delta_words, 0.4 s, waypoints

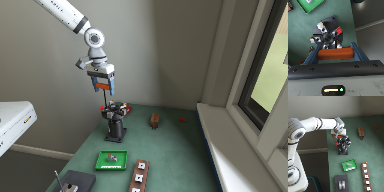R -175 255 582, 4 100 7, -91 1 41, 75. Base. Camera 514, 1 43 90, 100 -2 0

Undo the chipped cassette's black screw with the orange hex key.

R left 1 down 4 near 1 tipaway 1 ccw 32 close 10 B500500500
